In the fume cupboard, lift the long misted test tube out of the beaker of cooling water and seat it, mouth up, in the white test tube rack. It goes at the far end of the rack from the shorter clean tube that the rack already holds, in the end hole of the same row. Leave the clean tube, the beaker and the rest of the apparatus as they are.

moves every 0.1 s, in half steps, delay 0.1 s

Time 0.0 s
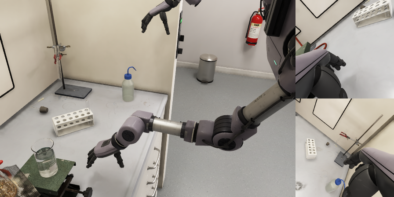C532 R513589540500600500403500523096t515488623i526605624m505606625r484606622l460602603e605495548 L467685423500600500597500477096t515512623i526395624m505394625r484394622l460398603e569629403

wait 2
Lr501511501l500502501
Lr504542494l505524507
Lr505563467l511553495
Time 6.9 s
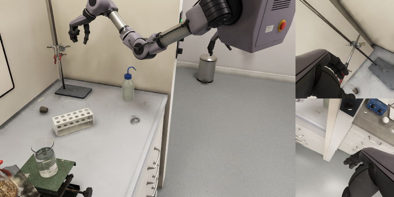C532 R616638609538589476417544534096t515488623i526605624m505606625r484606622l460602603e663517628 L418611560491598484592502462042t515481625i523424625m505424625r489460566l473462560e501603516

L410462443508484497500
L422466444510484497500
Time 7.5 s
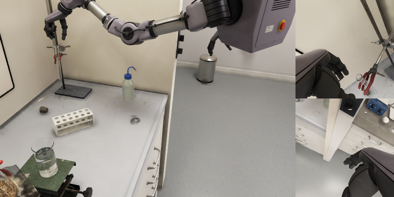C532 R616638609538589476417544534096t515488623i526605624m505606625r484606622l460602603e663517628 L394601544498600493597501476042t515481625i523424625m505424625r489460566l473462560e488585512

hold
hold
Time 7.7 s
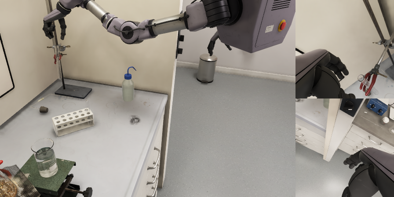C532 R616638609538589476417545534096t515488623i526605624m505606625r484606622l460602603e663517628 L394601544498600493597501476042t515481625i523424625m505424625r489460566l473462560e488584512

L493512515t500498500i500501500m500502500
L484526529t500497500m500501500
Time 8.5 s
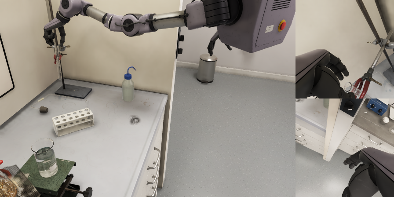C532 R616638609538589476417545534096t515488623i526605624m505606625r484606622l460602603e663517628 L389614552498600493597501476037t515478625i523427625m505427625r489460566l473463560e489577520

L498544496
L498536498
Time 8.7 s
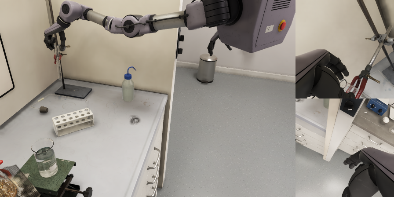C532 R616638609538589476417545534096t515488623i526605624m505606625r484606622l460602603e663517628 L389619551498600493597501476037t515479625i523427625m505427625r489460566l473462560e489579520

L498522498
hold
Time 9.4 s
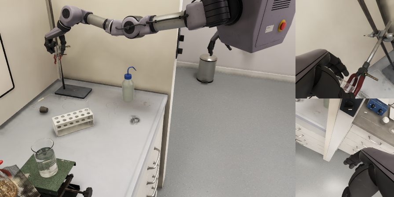C532 R616638609538589476417545534096t515488623i526605624m505606625r484606622l460602603e663517628 L389623551497600493597501476037t515479625i523427625m505427625r489460567l473462560e489580519

hold
hold
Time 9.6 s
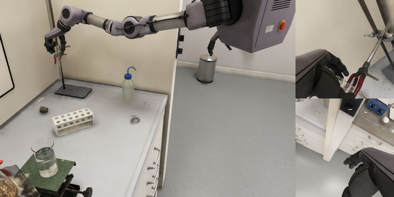C532 R616638609538589476417545534096t515488623i526605624m505606625r484606622l460602603e663517628 L389623551497600493597501476037t515479625i523427625m505427625r489460567l473462560e489580519

hold
Lt500495500i500503500m500503500
Lt500494500i500505500m500505500
Lt500494500m500505500
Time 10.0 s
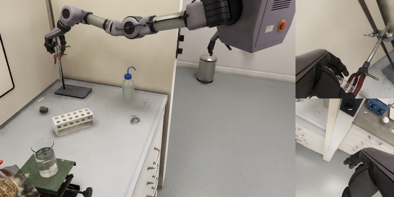C532 R616638609538589476417545534096t515488623i526605624m505606625r484606622l460602603e663517628 L389623551497600493597501476037t515479625i523427625m505427625r489460567l473462560e489580519

Lt500495500i500505500m500505500
Lt500495500i500505500m500505500
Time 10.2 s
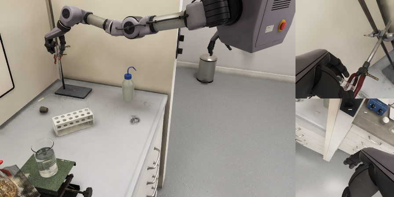C532 R616638609538589476417545534096t515488623i526605624m505606625r484606622l460602603e663517628 L389623551497600493597501476027t515474625i522431625m505431625r489460567l473462560e489580519

Lt500495500i500505500m500505500
Lt500495500i500505500m500505500
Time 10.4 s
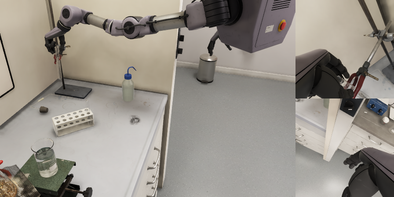C532 R616638609538589476417545534096t515488623i526605624m505606625r484606622l460602603e663517628 L389623551497600493597501476022t515471625i522434625m505434625r489460567l473462560e489580519

Lt500500499i500505500m500505500
Li500505500m500505500
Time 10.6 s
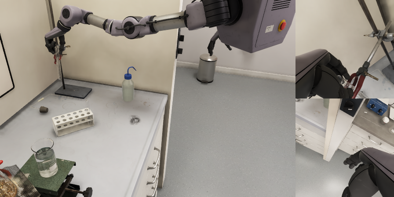C532 R616638609538589476417545534096t515488623i526605624m505606625r484606622l460602603e663517628 L389623551497600493597501476017t515469625i522437625m505437625r489460567l473462560e489580519

Li500505500m500505500
Li500505500m500501500
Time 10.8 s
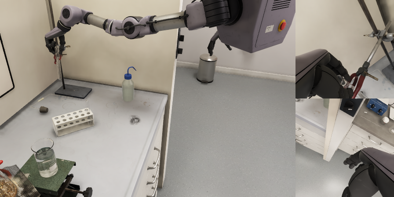C532 R616638609538589476417545534096t515488623i526605624m505606625r484606622l460602603e663517628 L389623551497600493597501476015t515470624i522440625m505440626r489460567l473462560e489580519

Li499505500m500499499
Lt500496499i500502499m500503498r500500499l500500499
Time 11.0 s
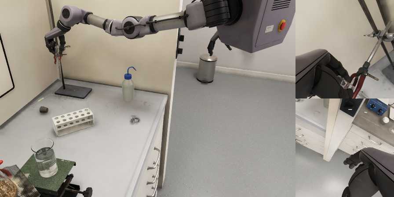C532 R616638609538589476417545534096t515488623i526605624m505606625r484606622l460602603e663517628 L389623551497600493597501476014t515471624i521442626m505441626r489460567l473462560e489580519

Lt501489497i500504497m500507497r500500497l500500498
Lt501488497i500504497l500500497
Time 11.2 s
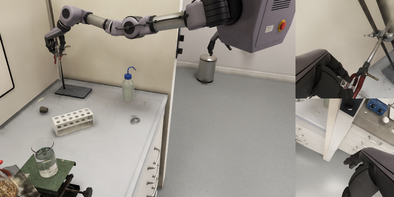C532 R616638609538589476417545534096t515488623i526605624m505606625r484606622l460602603e663517628 L389623551497600493597501476014t515471624i521444626m505440625r489460566l473462560e489580519

Lt501487497i500506498m500507498r500500497
Lr500500497l500500498
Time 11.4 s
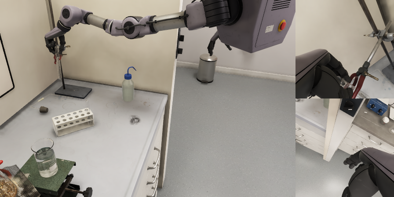C532 R616638609538589476417545534096t515488623i526605624m505606625r484606622l460602603e663517628 L389623551497600493597501476012t515469624i521444625m505442625r489460564l473462558e489580519

Lm500507497r500500497l500500498
Lr500500497l500500498
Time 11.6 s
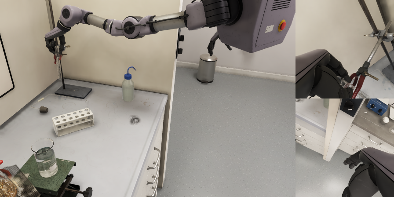C532 R616638609538589476417545534096t515488623i526605624m505606625r484606622l460602603e663517628 L389623551497600493597501476011t515469624i521444625m505442625r489460563l473462557e489580519

Lr500500497l500500498
hold
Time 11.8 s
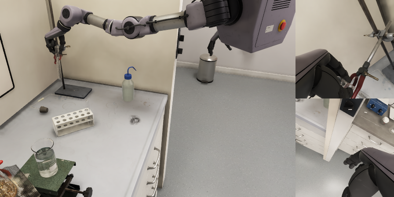C532 R616638609538589476417545534096t515488623i526605624m505606625r484606622l460602603e663517628 L389623551497600493597501476011t515469624i521444625m505442625r489460561l473462556e489580519

L500488500t501487496m500507497r500499497l500499498
L500466502
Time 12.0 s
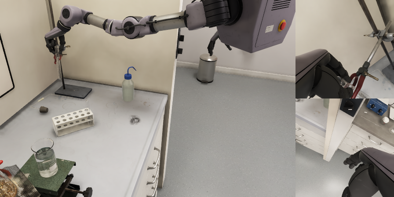C532 R616638609538589476417545534096t515488623i526605624m505606625r484606622l460602603e663517628 L389623551497600493597501476011t515469624i521444625m505442625r489460559l473462555e489580519

L500444504t501487496m500508497l500499498
L500430506t501485495i499507497m500510496r500499499l500499498
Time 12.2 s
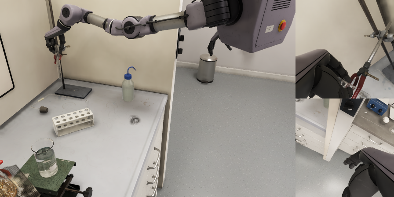C532 R616638609538589476417545534096t515488623i526605624m505606625r484606622l460602603e663517628 L389622551498600492597501476011t515468624i521444625m505442625r488459558l473462554e489579519

L502424506t500483494i499509496m500510495
L502424506t500482494m500510495r500498499l500499499
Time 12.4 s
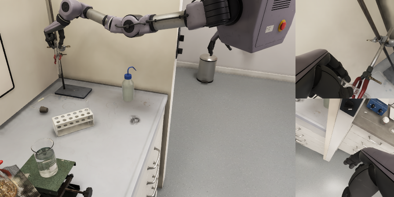C532 R616638609538589476417545534096t515488623i526605624m505606625r484606622l460602603e663517628 L389614551497600493597501476011t516468624i521444625m505442626r488459557l473461552e489578519

L502426506l500499499
L502428506i499508497
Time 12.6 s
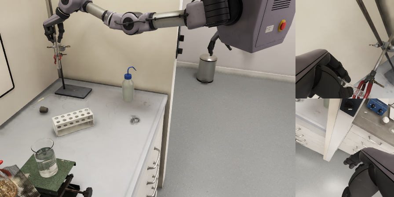C532 R616638609538589476417545534096t515488623i526605624m505606625r484606622l460602603e663517628 L389606552497600493597501476010t516468624i521444625m505442625r488458556l472461551e488575520

L502426506
L502428506
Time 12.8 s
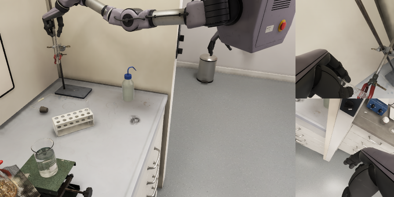C532 R616638609538589476417545534096t515488623i526605624m505606625r484606622l460602603e663517628 L390599552497600493597501476010t516468624i521444625m505442625r488457556l472460551e488571521

L500434506
L502450504
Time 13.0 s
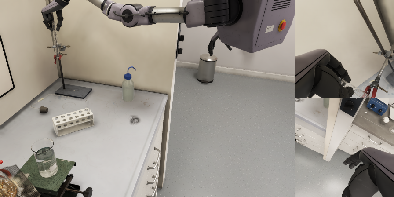C532 R616638609538589476417545534096t515488623i526605624m505606625r484606622l460602603e663517628 L390591553497600493597501476010t516468624i521444625m505442625r488457556l472460551e487566523

L504474502t499486495i500506498m500509495
Lt499489496i500504498m500508496
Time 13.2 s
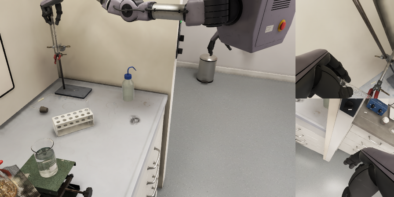C532 R616638609538589476417545534096t515488623i526605624m505606625r484606622l460602603e663517628 L390586554497600493597501476010t516468624i521445625m505442625r488457556l472460551e487562524

hold
L500502500i500504499
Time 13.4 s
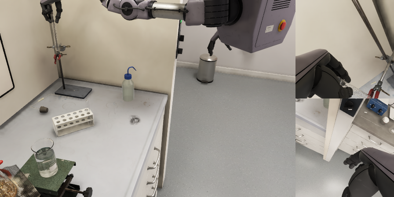C532 R616638609538589476417545534096t515488623i526605624m505606625r484606622l460602603e663517628 L390584554497600493597501476010t515468624i521445625m505442625r488457556l472460551e487561524

hold
L501500486
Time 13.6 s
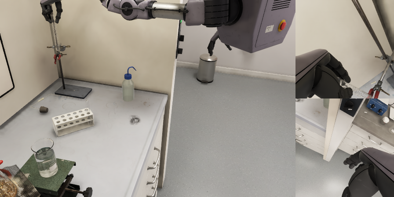C532 R616638609538589476417545534096t515488623i526605624m505606625r484606622l460602603e663517628 L390584554497600493597501476011t514469624i521445624m505442625r488457556l472460551e487561524

L505500460
L508508432
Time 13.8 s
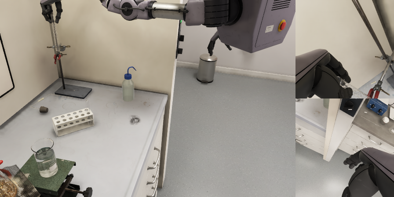C532 R616638609538589476417545534096t515488623i526605624m505606625r484606622l460602603e663517628 L390584553497600493597501476011t514469624i521445625m505442625r488457556l472460551e487562523

L509520412t501487496m500509496
L510538404500500500500
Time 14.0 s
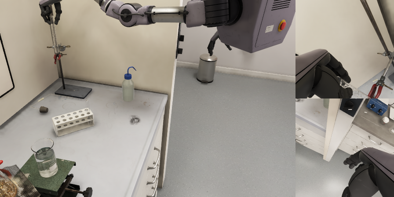C532 R616638609538589476417545534096t515488623i526605624m505606625r484606622l460602603e663517628 L391585546497600493597501476011t514469624i521445625m505442625r488457556l472460551e486569518

L511556411t501485495i500505498m500510495
L511570417t501483495i500506498m500511495
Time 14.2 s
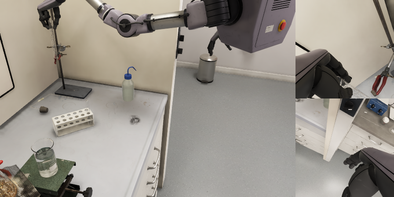C532 R616638609538589476417545534096t515488623i526605624m505606625r484606622l460602603e663517628 L392588536497600493597502476011t514469624i521445625m505442625r488457556l472460551e485578509

L510576423t501485495i500505498m500510495
L508578424t501488497i500503499m500509496
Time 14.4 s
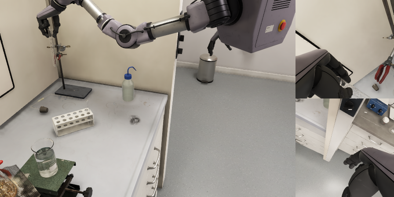C532 R616638609538589476417545534096t515488623i526605624m505606625r484606622l460602603e663517628 L393596527497600493597502476010t514468623i521445625m505442625r488457556l472460551e485586497

L508580424
L508580422502500500500
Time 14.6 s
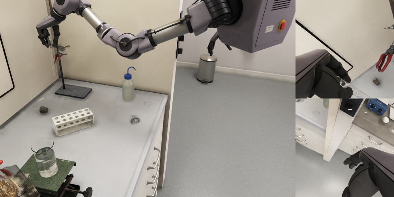C532 R616638609538589476417545534096t515488623i526605624m505606625r484606622l460602603e663517628 L394604519497600492597501476010t515468624i521445625m505442625r488457556l472460551e486591485

L508580422t501487496i500504498
L508580422t501485495i500505498m500510495
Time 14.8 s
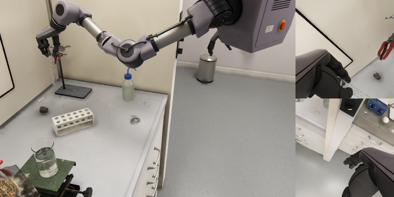C532 R616638609538589476417544534096t515488623i526605624m505606625r484606622l460602603e663517628 L395613511497600493597502476011t515469624i521445625m505442625r488457556l472460551e488594472

L508580424t501487496i500504499m500509496
L510580429t501485495i500505498m500510495
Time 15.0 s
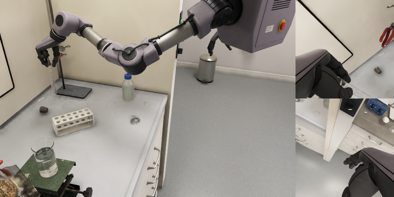C532 R616638609538589476417545534096t515488623i526605624m505606625r484606622l460602603e663517628 L396621503497600493597502476010t515468624i521445625m505442625r488457556l472460551e491593460

L507580440t501483495i500506498m500511495
L505572458t501488497i500504499m500509496
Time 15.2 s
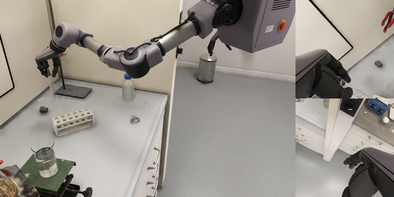C532 R616638609538589476417545534096t515488623i526605624m505606625r484606622l460602603e663517628 L397630495497600493597502476010t515468624i521444625m505442625r488457556l472460551e493590450

L502558480i500503499
L500540494
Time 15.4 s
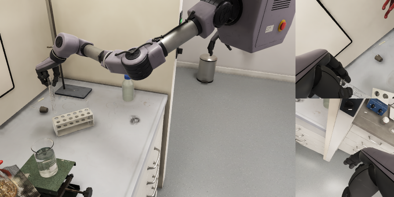C532 R616638609538589476417545534096t515488623i526605624m505606625r484606622l460602603e663517628 L398638490497600493597502476010t515468624i521445625m505442625r488457556l472460551e495590447

L500518500
Lt500488496
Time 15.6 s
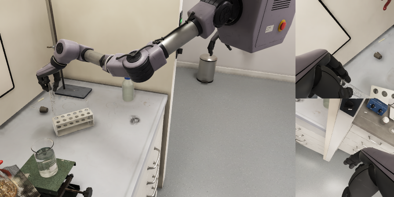C532 R616638609538589476417545534096t515488623i526605624m505606625r484606622l460602603e663517628 L398643490497600493597502476011t515469624i521444625m505442625r488457556l472460551e496593448

hold
hold
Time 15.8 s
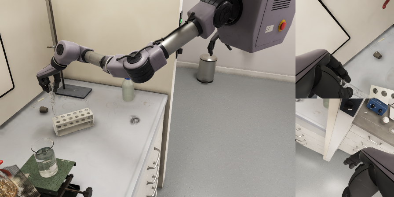C532 R616638609538589476417545534096t515488623i526605624m505606625r484606622l460602603e663517628 L398643489497600493597502476011t515469624i521444625m505442625r488457556l472460551e496593448

L504510498504500500500
L508522495508500501500
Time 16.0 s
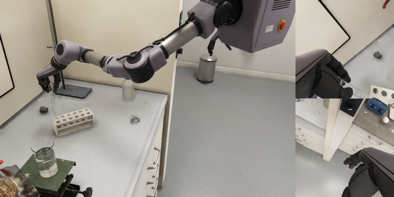C532 R616638609538589476417545534096t515488623i526605624m505606625r484606622l460602603e663517628 L398643489497600493597502476011t515468624i521444625m505442625r488457556l472460551e496593448

L508528495
L506526498504500500500
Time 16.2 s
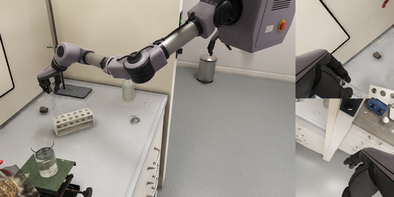C532 R616638609538589476417545534096t515488623i526605624m505606625r484606622l460602603e663517628 L399645489496600496597503476011t515468624i521444625m505442625r488457556l472460551e497593446

L504526500
L502522498
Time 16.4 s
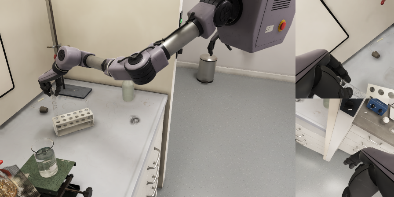C532 R616638609538589476417545534096t515488623i526605624m505606625r484606622l460602603e663517628 L400648489496600497597503476011t515468624i521444625m505442625r488457556l472460551e498594446

L500514500
hold
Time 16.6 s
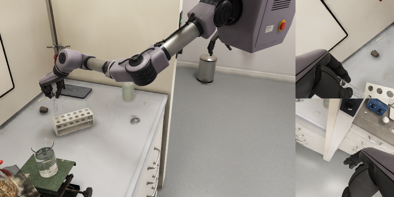C532 R616638609538589476417545534096t515488623i526605624m505606625r484606622l460602603e663517628 L400651489496600498597503476011t515468624i521444625m505442625r488457556l472460551e498596446

hold
hold
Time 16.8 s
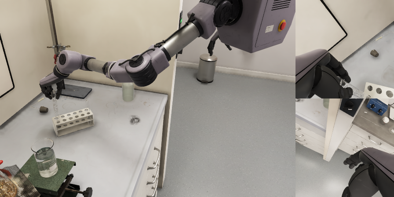C532 R616638609538589476417545534096t515488623i526605624m505606625r484606622l460602603e663517628 L400651489496600498597503476011t515468624i521444625m505442625r488457556l472460551e499596447

L498514500
L498530500
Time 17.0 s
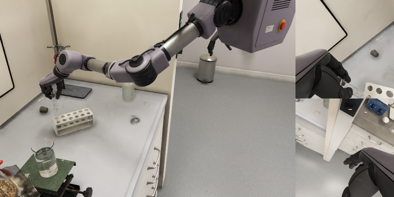C532 R616638609538589476417545534096t515488623i526605624m505606625r484606622l460602603e663517628 L400651489496600498597503476011t515468624i521444625m505442625r488457556l472460551e499596447

L502538500
L502538500
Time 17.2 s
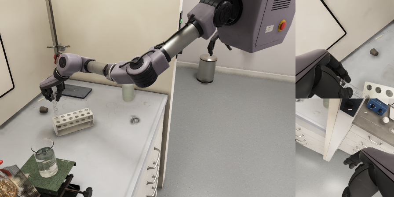C532 R616638609538589476417545534096t515488623i526605624m505606625r484606622l460602603e663517628 L400655489496600498597503476011t515468624i521444625m505442625r488457556l472460551e499598449

L500534500500500500500m500510495
L500536500
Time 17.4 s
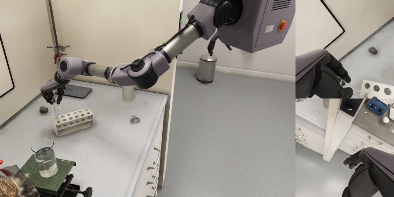C532 R616638609538589476417545534096t515488623i526605624m505606625r484606622l460602603e663517628 L400659489496600498597503476011t515468624i521444625m505442625r488457556l472460551e500601451

L500534500
L500532500
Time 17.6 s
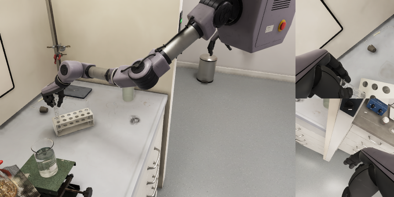C532 R616638609538589476417545534096t515488623i526605624m505606625r484606622l460602603e663517628 L400663489497600498597503476011t515469624i521444625m505442625r488457556l472460551e500603453

L500520500
hold
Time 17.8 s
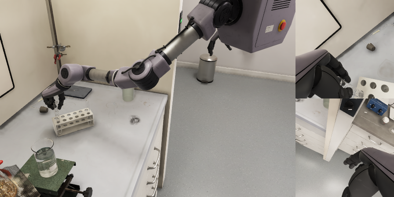C532 R616638609538589476417545534096t515488623i526605624m505606625r484606622l460602603e663517628 L400666489497600498597503476011t515469624i521444625m505442625r488457556l472460551e501605455

hold
hold
